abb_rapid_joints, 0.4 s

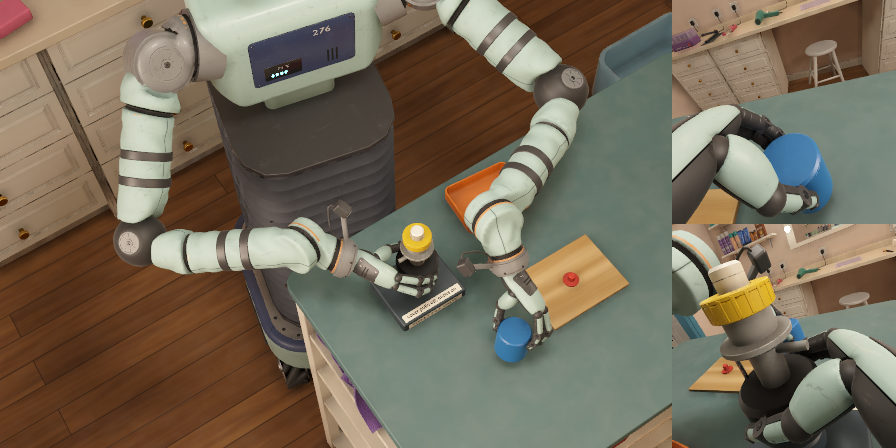R joints 45 35 -49 109 -147 37 -105, 471 64 96, -15 89 -42, 99 17 0, 63, tips 13 3 104, 17 77 105, 3 79 105. L joints 63 45 -54 92 55 -86 130, 637 163 64, 27 -35 -90, -79 -61 0, 46, tips 13 -9 105, 17 -68 105, 3 -68 105. Torso joints 242. Camera 1239 -251 1565, -51 12 -85, 34 94 -7
T_ROB_R: MoveAbsJ [45.3,35.1,-48.9,108.7,-147.0,36.7,-104.8], vmax, fine, tool0;
T_ROB_R: g_MoveTo 62.6;
T_ROB_R: Set_thumb [12.8,2.8,104.4];
T_ROB_R: Set_index [17.1,77.0,105.2];
T_ROB_R: Set_middle [3.1,78.8,105.1];
T_ROB_L: MoveAbsJ [62.7,45.3,-53.6,91.5,55.3,-85.8,129.6], vmax, fine, tool0;
T_ROB_L: g_MoveTo 46.3;
T_ROB_L: Set_thumb [13.3,-9.2,104.6];
T_ROB_L: Set_index [17.2,-68.5,105.4];
T_ROB_L: Set_middle [2.6,-67.7,104.8];
Set_torso [241.8];

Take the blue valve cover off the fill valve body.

T_ROB_R: MoveAbsJ [45.7,35.4,-49.1,108.5,-146.0,36.4,-105.1], vmax, fine, tool0;
T_ROB_R: g_MoveTo 48.0;
T_ROB_R: Set_thumb [17.0,54.0,89.0];
T_ROB_R: Set_index [16.6,41.3,99.3];
T_ROB_R: Set_middle [3.5,59.8,102.7];
T_ROB_L: MoveAbsJ [62.9,44.8,-53.8,90.9,55.4,-86.0,129.5], vmax, fine, tool0;
T_ROB_L: g_MoveTo 31.3;
T_ROB_L: Set_thumb [17.6,-59.1,82.6];
T_ROB_L: Set_index [16.7,-34.6,94.7];
T_ROB_L: Set_middle [3.7,-49.7,99.3];
